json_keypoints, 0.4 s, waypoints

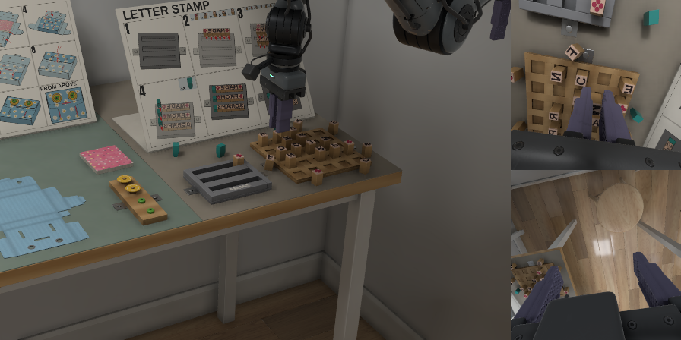R 617 -31 316, 0 0 -100, 0 -100 0, 94. L 327 286 78, 0 0 -100, 0 100 0, 15. Base. Camera -544 -1035 794, 47 75 -46, 86 -50 5
{"right": {"points": [617.0, -31.3, 436.4, 616.9, 25.7, 316.4, 616.9, -88.3, 316.3]}, "left": {"points": [327.3, 285.3, 197.8, 326.9, 303.2, 77.9, 327.0, 268.4, 77.7]}, "base": [0.0, 0.0, 0.000]}

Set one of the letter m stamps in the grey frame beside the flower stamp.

{"right": {"points": [617.1, -31.1, 436.7, 617.1, 25.9, 316.7, 617.1, -88.1, 316.7]}, "left": {"points": [231.0, 272.5, 196.3, 230.8, 286.8, 76.4, 230.7, 259.0, 76.3]}, "base": [-0.1, 0.1, 0.000]}
